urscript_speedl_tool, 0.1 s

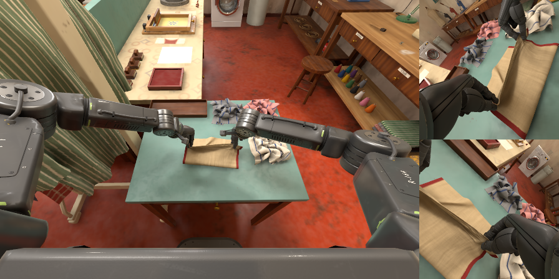R 106 582 381, -1 96 -28, -1 28 96, 0, tips 14 35 105, 21 43 106, 5 41 106, -9 36 47, -18 35 42. L -89 580 384, -2 98 -18, -52 -17 -84, 0, tips 13 -35 106, 22 -41 105, 7 -42 107, -9 -36 47, -18 -35 43. Base. Head 0 54. Camera 1440, 0 82 58, 100 0 0

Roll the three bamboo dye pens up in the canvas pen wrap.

speedl(in_tool([0.002, 0.037, 0.020, 0.07, -0.01, 0.03]), a=5) # right
rq_move(255) # right
set_thumb([0.000, 0.000, 0.000]) # right
set_index([0.000, 0.000, 0.000]) # right
set_middle([0.000, 0.000, 0.000]) # right
set_ring([0.000, 0.000, 0.000]) # right
set_little([0.000, 0.000, 0.000]) # right
speedl(in_tool([-0.012, -0.027, 0.026, -0.11, 0.03, -0.10]), a=5) # left
rq_move(254) # left
set_thumb([0.000, 0.000, 0.000]) # left
set_index([0.000, 0.000, 0.000]) # left
set_middle([0.000, 0.000, 0.000]) # left
set_ring([0.000, 0.000, 0.000]) # left
set_little([0.000, 0.000, 0.000]) # left
set_base([0.000, 0.000, 0.00])
set_head([0.00, 0.00])
